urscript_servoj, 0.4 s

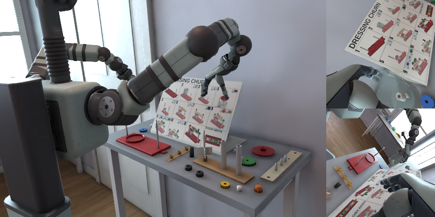R joints 162 53 22 82 70 -68 -146, 417 -379 239, 1 0 -100, 17 98 0, 81, tips 13 -10 103, 18 89 104, 3 90 105, -11 90 102. L joints 131 29 59 101 38 -12 -53, 535 52 179, 2 -3 -100, -71 70 -3, 76, tips 12 4 104, 20 -85 105, 5 -83 105, -8 -36 47. Torso joints 681. Base. Camera -477 -715 469, 81 51 -27, 52 -85 -7
servoj([2.8189, 0.9336, 0.3915, 1.4392, 1.2281, -1.1892, -2.5464]) # right
rq_move(0) # right
set_thumb([0.013, -0.010, 0.103]) # right
set_index([0.018, 0.089, 0.104]) # right
set_middle([0.003, 0.090, 0.105]) # right
set_ring([-0.011, 0.090, 0.102]) # right
servoj([2.2778, 0.5079, 1.0305, 1.7618, 0.6595, -0.2141, -0.9283]) # left
rq_move(16) # left
set_thumb([0.012, 0.004, 0.104]) # left
set_index([0.020, -0.085, 0.105]) # left
set_middle([0.005, -0.083, 0.105]) # left
set_ring([-0.008, -0.036, 0.047]) # left
set_torso([0.681])
set_base([0.000, 0.000, 0.0000])

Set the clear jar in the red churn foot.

servoj([2.8160, 0.9314, 0.3917, 1.4363, 1.2265, -1.1904, -2.5463]) # right
servoj([2.4279, 0.5940, 1.1523, 2.0025, 0.6877, -0.3384, -0.9113]) # left
rq_move(63) # left
set_thumb([0.013, -0.014, 0.106]) # left
set_index([0.019, -0.077, 0.107]) # left
set_middle([0.005, -0.074, 0.105]) # left
set_ring([-0.008, -0.035, 0.047]) # left
set_base([0.000, 0.000, 0.0002])
